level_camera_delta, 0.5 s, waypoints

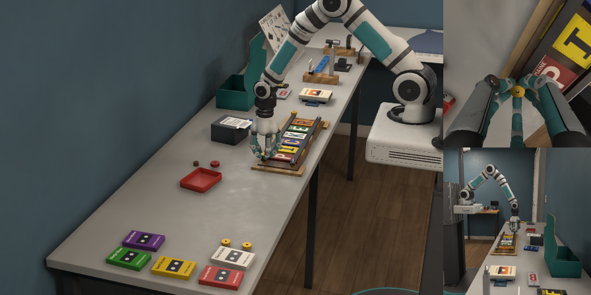R 146 1022 2169, 0 100 0, 72 0 -69, 24, tips 0 -19 147, 19 -6 147, 12 17 147, -12 16 147, -18 -6 147. Base. Camera 1078, 0 42 91, 100 1 0

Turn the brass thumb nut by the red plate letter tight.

R500501500499583501482t500514492i483506490m488485490r511484490l517505491
